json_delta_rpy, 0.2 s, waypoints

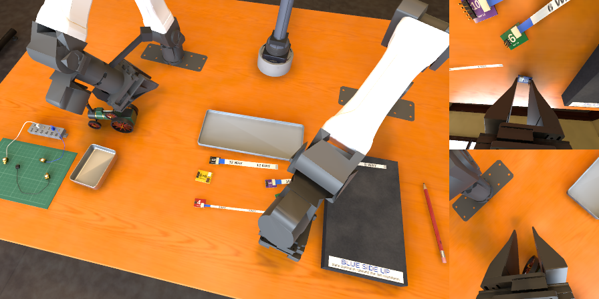R 232 -278 79, -41 27 -87, 52 86 2, 31. L 477 126 15, 32 -4 -95, 13 99 0, 25. Camera 651 56 620, -46 -15 -87, -30 95 -1

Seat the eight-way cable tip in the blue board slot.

{"right": {"rotation": {"roll": 0.0, "pitch": 0.1, "yaw": 0.0}}, "left": {"position": {"x": -7.2, "y": -5.4, "z": 5.8}, "rotation": {"roll": 0.4, "pitch": 0.9, "yaw": -3.4}, "grip": 0.27}}
